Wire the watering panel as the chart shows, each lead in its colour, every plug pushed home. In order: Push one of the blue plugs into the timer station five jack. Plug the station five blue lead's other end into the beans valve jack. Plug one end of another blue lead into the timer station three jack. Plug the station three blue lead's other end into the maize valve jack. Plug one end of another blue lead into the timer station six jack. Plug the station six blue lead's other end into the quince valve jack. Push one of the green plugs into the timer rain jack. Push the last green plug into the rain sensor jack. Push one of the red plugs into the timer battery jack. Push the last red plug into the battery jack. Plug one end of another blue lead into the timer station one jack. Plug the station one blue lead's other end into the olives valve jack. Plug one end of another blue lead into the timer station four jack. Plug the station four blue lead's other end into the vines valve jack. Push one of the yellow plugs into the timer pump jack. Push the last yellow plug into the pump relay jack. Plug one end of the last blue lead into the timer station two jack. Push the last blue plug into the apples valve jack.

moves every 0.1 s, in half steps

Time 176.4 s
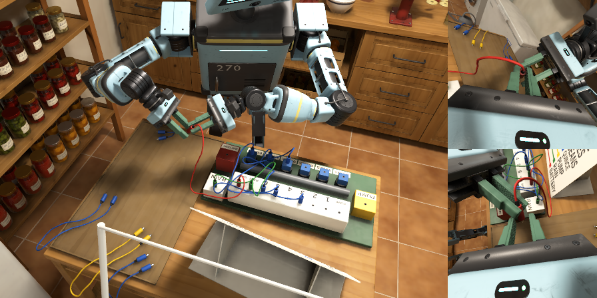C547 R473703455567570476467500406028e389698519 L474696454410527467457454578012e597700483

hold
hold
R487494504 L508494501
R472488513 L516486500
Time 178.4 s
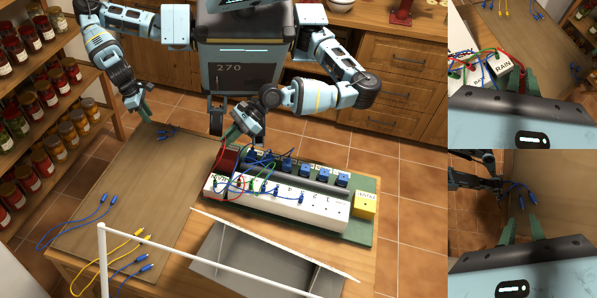C547 R430735508534594499498500400028e376660573 L500717458431564467457500590012e614683485

L508544501
L504526501
L500512498e500500500
L500504500
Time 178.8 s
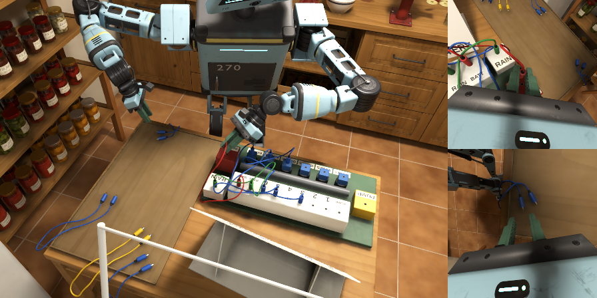C547 R430735508534594499498500400028e376660573 L501724458431564467457500590012e615687486

hold
hold
hold
R502506496499496504500 L501504504
R507514491499490510500 L505510509
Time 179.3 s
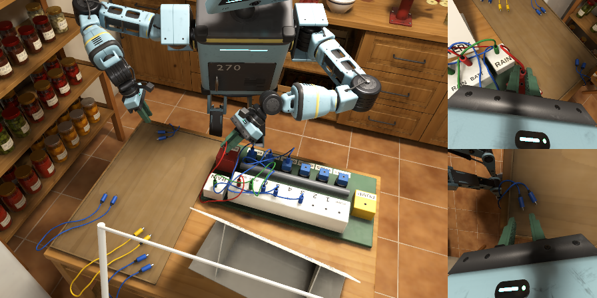C547 R430736508533594499499499400028e375661572 L501724458431564467457500590012e615687486

R512524485498484516500 L508516515
R517532480497480522500 L510516515
R519536474497476526500 L507516511
R518536472494474528500 L503516504
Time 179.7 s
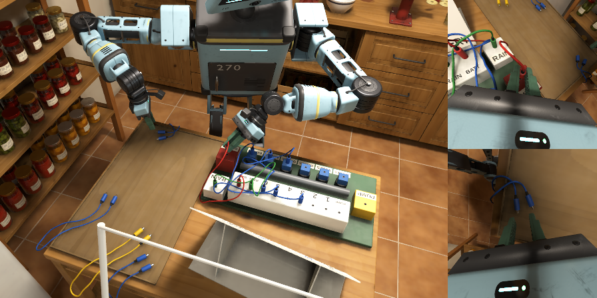C547 R433742504519598501514499401028e373675560 L503727461431564467457500590012e617689487

R517536474495476526500 L500518502
R517536478497480524500 L500518500
R512538483498486518500 L500516498
R507538489499490510500 L500516498
